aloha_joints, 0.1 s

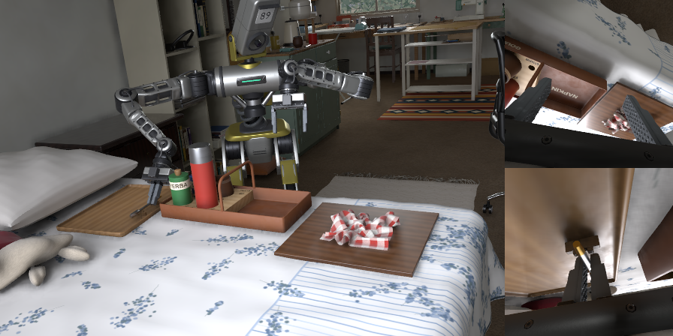R joints 88 68 -123 110 26 -54 100, 481 -387 27, 60 -27 -75, 41 91 0, 7. L joints 78 39 -64 118 72 -101 58, 436 118 222, 33 -8 -94, 25 97 0, 94. Torso joints 229. Base. Camera 2136 26 641, -95 -3 -30, 0 99 -11
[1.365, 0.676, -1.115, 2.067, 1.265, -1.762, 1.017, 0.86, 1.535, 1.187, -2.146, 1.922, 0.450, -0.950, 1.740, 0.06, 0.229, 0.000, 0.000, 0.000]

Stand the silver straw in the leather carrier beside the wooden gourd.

[1.365, 0.676, -1.116, 2.067, 1.265, -1.762, 1.017, 0.86, 1.620, 1.246, -2.125, 1.992, 0.534, -0.995, 1.592, 0.00, 0.229, 0.000, 0.000, 0.000]
